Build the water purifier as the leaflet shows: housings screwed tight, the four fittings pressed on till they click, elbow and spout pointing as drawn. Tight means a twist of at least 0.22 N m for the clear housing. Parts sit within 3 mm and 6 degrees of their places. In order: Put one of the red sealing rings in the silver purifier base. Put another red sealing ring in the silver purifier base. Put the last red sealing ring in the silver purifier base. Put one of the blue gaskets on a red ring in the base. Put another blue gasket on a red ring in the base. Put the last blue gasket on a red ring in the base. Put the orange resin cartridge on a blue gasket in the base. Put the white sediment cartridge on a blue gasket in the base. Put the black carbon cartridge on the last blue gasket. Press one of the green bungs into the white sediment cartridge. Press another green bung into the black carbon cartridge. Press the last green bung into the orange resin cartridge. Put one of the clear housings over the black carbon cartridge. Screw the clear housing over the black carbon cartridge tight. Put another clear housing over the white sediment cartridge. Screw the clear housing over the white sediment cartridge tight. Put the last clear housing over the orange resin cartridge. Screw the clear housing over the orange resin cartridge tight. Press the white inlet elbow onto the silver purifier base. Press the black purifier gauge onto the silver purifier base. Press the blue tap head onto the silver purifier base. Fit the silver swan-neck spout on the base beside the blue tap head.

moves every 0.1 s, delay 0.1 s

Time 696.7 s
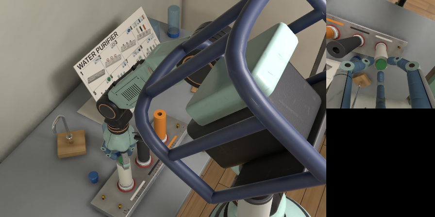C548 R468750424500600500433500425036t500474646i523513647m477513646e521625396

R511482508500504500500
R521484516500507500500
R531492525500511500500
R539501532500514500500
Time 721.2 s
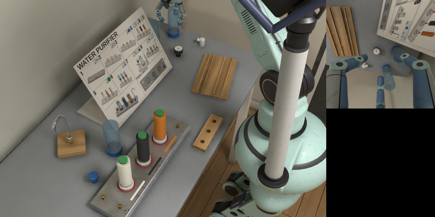C548 R508741592499600500433500574067t500458646i536521646m464521646e550648521

B504469500
B504471500
B504473500
B504476500
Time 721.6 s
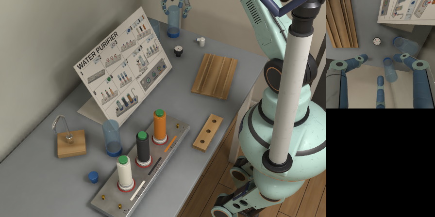C548 R514741605499600500433500574067t500458646i536521646m464521646e555648534

B504478500
B503481500
B502483500
B502485501
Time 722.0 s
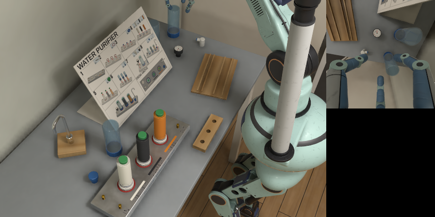C548 R517741613499600500433500574067t500458646i536521646m464521646e558648543

B502488501
B501491500
B501494500
B501496500
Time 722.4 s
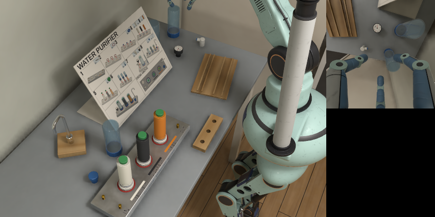C548 R519741618499600500433500574067t500458646i536521646m464521646e560648548

hold
hold
hold
R494502510
